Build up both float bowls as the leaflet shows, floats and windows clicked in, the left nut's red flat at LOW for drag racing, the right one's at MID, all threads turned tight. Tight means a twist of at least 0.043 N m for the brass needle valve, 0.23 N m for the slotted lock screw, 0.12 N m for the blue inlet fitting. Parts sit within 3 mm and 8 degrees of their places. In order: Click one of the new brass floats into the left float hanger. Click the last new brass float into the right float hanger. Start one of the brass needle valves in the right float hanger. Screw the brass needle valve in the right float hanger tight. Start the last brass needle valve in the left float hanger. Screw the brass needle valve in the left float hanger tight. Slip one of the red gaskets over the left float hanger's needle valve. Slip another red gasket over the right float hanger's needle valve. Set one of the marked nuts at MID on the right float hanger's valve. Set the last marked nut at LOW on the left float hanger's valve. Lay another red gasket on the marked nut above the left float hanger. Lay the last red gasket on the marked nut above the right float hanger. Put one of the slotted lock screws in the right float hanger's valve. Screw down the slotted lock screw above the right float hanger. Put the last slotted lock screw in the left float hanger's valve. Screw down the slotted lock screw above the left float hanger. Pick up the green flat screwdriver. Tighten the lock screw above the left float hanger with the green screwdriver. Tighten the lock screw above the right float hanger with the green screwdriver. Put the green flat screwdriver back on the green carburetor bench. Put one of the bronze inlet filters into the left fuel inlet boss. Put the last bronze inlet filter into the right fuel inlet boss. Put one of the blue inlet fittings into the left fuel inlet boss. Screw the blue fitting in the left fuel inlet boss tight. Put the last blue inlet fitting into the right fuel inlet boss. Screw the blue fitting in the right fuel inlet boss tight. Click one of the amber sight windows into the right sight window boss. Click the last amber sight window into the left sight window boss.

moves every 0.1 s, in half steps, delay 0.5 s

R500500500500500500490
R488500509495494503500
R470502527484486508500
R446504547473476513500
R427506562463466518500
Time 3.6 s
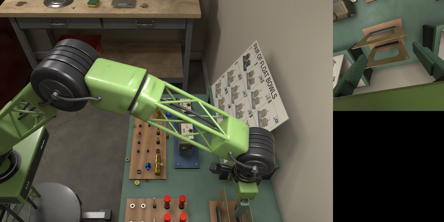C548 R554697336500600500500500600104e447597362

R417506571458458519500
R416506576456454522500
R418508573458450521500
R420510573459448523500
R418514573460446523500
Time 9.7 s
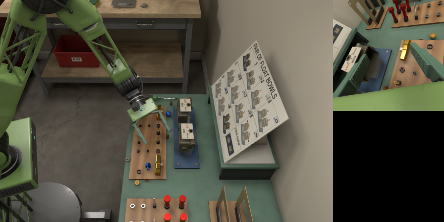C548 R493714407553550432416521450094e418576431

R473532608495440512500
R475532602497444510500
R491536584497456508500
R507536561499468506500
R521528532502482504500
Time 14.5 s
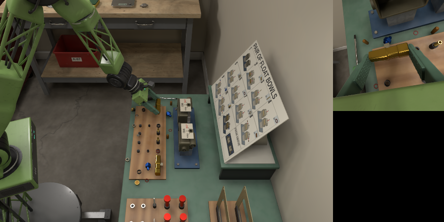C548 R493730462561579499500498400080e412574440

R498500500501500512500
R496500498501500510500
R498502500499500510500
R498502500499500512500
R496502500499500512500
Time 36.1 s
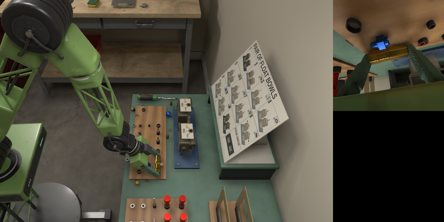C548 R494742389557582500500500600080e428578390

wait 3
R500482500500500502500
R500464500501500504500
R498456498499500504500
R498460500499500506500
R498466509500500512500
R497472515499500516500
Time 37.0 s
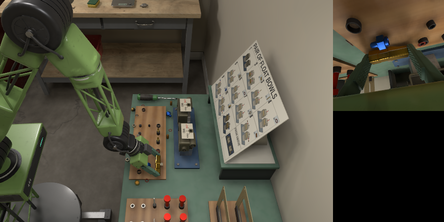C548 R494742389557582500500500600080e428578390

R497486515499500515500
R498496511500500510500
R500502508502500508500
R498502511502500508500
R496502513502500508500
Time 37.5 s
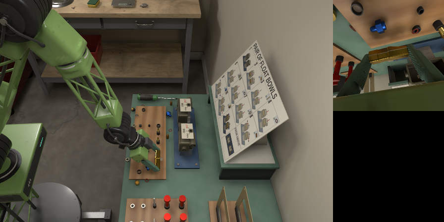C548 R493731390552586500500500600080e417570391

R499502515503498507500
R498500513502498508500
R497500507502500508500
R498500502499500506500
R500502502497500507500
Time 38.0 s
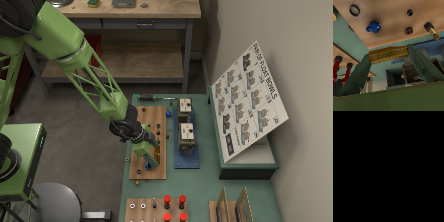C548 R493730393543590500500500600080e414569393

R499500506497502507500
R498500509497502507500
R497502515500500510500
R492504532501500526500
R487504551500500541500
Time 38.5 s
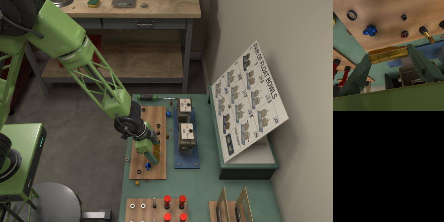C548 R492730396537593501500499600080e415569394

R485504562499500549500
R484504564500500553500
R484504564500500555500
R484502564501500557500
R487502558501500549500
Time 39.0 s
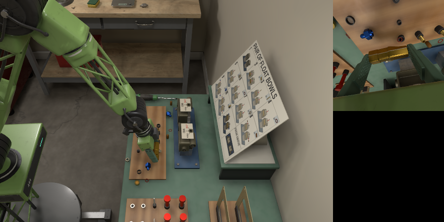C548 R491730400524597500500500600080e416570396

R490504545501500538500
R492508530501500526500
R497516515501500514500
R499516504501500506500
R500518500501500504500
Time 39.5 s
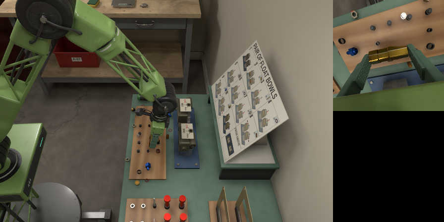C548 R487731415480598499500501600080e430580407

R500518500
R500518500
R498516500500500502500
R500518500
R500518500
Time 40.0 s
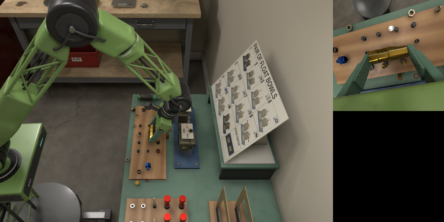C548 R485734424455589500500500600080e440589411

R500516500500500500515
R500512500
hold
hold
hold
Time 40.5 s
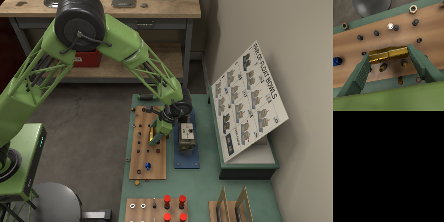C548 R485739424453588500500500600080e444592412

hold
R510478500
R520458500501494496460
R516454499506476480460
R508458500510458466460
